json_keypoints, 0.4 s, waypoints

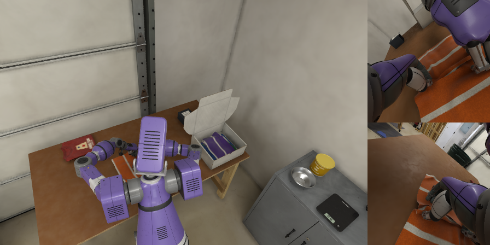R 412 12 15, 1 0 -100, -20 98 0, 32, tips 15 23 124, 21 70 125, 4 70 125, -13 71 122. L 549 41 19, 0 0 -100, -20 98 0, 0, tips 16 -48 121, 19 -58 125, 4 -51 123, -13 -51 121. Base. Camera -488 106 1390, 65 -28 -70, -32 -94 8
{"right": {"points": [410.9, 12.7, 135.0, 416.7, -12.9, 15.1, 406.4, 37.8, 15.0], "thumb": [14.5, 23.3, 124.2], "index": [21.0, 69.8, 125.2], "middle": [3.7, 70.2, 125.2], "ring": [-12.7, 71.0, 121.8]}, "left": {"points": [548.8, 41.0, 139.5, 547.0, 50.6, 19.5, 551.0, 31.0, 19.5], "thumb": [16.4, -48.5, 120.8], "index": [19.0, -58.1, 125.2], "middle": [4.4, -50.7, 122.6], "ring": [-12.9, -51.1, 121.5]}, "base": [0.0, 0.0, 0.000]}

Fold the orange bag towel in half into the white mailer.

{"right": {"points": [411.5, 12.8, 131.1, 415.6, -9.8, 11.3, 406.9, 33.0, 10.9], "thumb": [15.6, 32.5, 122.6], "index": [21.0, 65.5, 124.2], "middle": [4.6, 68.6, 125.2], "ring": [-12.7, 65.0, 121.8]}, "left": {"points": [548.9, 40.4, 139.4, 547.3, 50.2, 19.4, 551.4, 30.6, 19.4], "thumb": [19.8, -76.3, 103.7], "index": [19.9, -35.0, 114.8], "middle": [5.1, -45.5, 119.7], "ring": [-12.9, -52.4, 121.5]}, "base": [0.0, 0.2, 0.000]}
